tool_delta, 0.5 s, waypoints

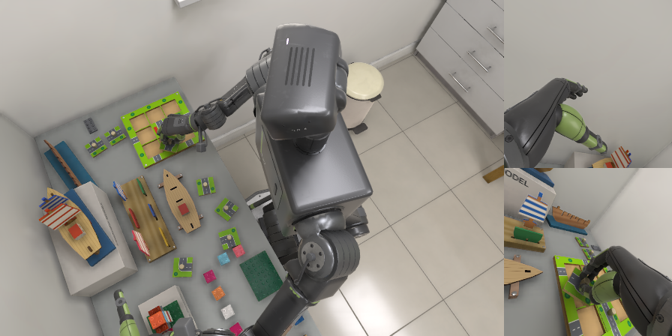R -281 1053 533, -34 94 -1, -94 -34 8, 8, tips 15 34 124, 24 56 125, 6 59 125, -10 42 59, -22 40 53. L -270 625 -25, -76 28 59, 65 26 71, 96, tips 15 12 123, 21 -106 124, 4 -106 125, -13 -107 122, -28 -104 102. Base. Camera 1136, 0 93 38, 100 0 0

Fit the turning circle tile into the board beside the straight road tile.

R416540512497485548492t501505499i500498499m500498499r500500500l501500500 L500500500 B500500500
